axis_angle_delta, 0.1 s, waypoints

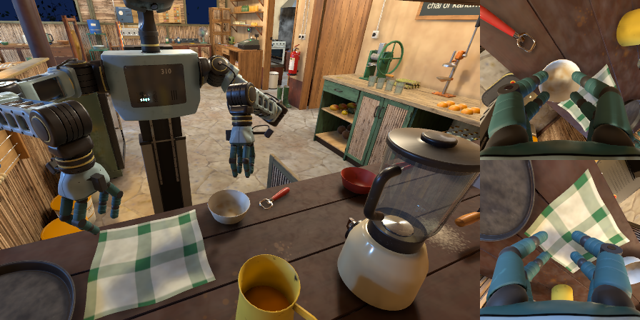R 564 -188 1022, 0 0 -100, -73 68 0, 34, tips 19 -25 131, 19 25 131, -19 25 131, -19 -25 131. L 479 190 1012, 34 -9 -93, 76 -56 33, 33, tips 19 25 131, 19 -25 131, -19 -25 131, -19 25 131. Camera 1038 -49 1400, -80 33 -50, 37 93 2

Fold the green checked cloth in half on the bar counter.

right position: -0.2 -0.7 -2.1; rotation: 0.00 0.01 1.00 10.8; gripper: 3.4; thumb: 0.0 -0.1 0.0; index: 0.0 0.0 0.0; middle: 0.0 0.0 0.0; ring: 0.0 0.0 0.0
left position: 3.1 -7.0 -2.3; rotation: 0.00 0.53 0.85 14.8; thumb: 0.0 0.0 -0.1; index: 0.0 0.0 0.0; middle: 0.0 0.0 0.0; ring: 0.0 0.0 0.0
